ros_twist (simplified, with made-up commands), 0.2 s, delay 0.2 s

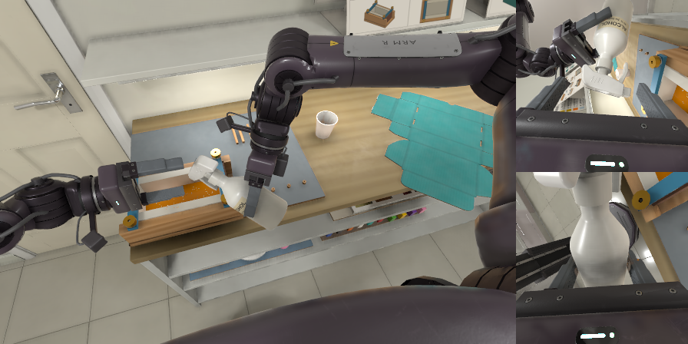R 380 -84 195, -35 31 -89, 80 -40 -45, 67. L 435 55 250, 9 -98 -18, 17 20 -97, 106. Base. Head -16 54. Camera 127 -19 654, 56 -16 -81, -28 -96 0

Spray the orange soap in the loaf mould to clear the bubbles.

right_twist: {linear: {x: 0.000, y: -0.002, z: 0.000}, angular: {x: 0.00, y: 0.00, z: 0.00}}
right_gripper: {position: 0.062}
left_twist: {linear: {x: 0.000, y: 0.000, z: 0.000}, angular: {x: 0.00, y: 0.00, z: 0.00}}
left_gripper: {position: 0.106}
cmd_vel: {linear: {x: 0.000, y: 0.000}, angular: {z: 0.00}}
head: {pan: 0.00, tilt: 0.00}
